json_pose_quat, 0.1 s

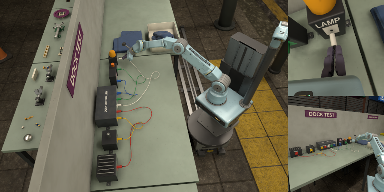R 438 -714 52, 63 -49 -61, -62 -78 -1, 5. Base. Camera 1162 559 1297, -37 -52 -77, -78 62 -5
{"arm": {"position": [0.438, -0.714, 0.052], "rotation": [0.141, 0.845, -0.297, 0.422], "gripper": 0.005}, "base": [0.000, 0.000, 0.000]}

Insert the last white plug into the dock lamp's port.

{"arm": {"position": [0.441, -0.717, 0.052], "gripper": 0.000}}
